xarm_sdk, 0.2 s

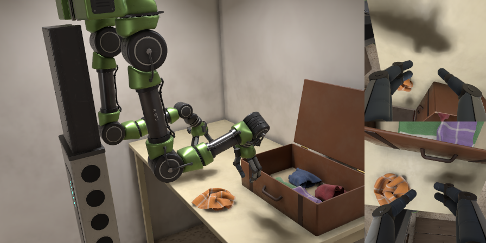R 449 -198 158, 10 -1 -100, 25 -97 3, 35, tips 0 -26 145, 12 25 147, -12 25 147. L 459 174 123, 1 -26 -97, 98 20 -4, 50, tips 0 34 146, 12 -33 147, -12 -33 147. Base. Camera -268 -1254 815, 38 87 -31, 90 -43 -9
right.set_servo_cartesian([448.8, -197.6, 158.5, 178.0, -5.2, 14.5])
right.set_gripper_position(234)
right.move_thumb(0.0, -26.5, 145.1)
right.move_index(11.5, 25.3, 146.6)
right.move_middle(-11.5, 25.4, 146.7)
left.set_servo_cartesian([458.7, 173.8, 122.5, -177.5, 14.9, 102.0])
left.set_gripper_position(338)
left.move_thumb(0.0, 34.3, 145.7)
left.move_index(11.5, -33.0, 146.9)
left.move_middle(-11.5, -33.0, 146.9)
base.move(0.0, 0.0, 0.0)

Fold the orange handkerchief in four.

right.set_servo_cartesian([436.5, -195.2, 149.5, 168.3, -17.2, 31.9])
right.set_gripper_position(238)
right.move_thumb(0.0, -26.7, 145.2)
right.move_index(11.5, 25.7, 146.6)
right.move_middle(-11.5, 25.8, 146.8)
left.set_servo_cartesian([458.1, 173.8, 122.8, -177.6, 14.9, 102.0])
left.set_gripper_position(342)
left.move_thumb(0.0, 34.7, 145.7)
left.move_index(11.5, -33.2, 147.0)
left.move_middle(-11.5, -33.8, 146.6)
base.move(0.0, -0.2, 0.0)
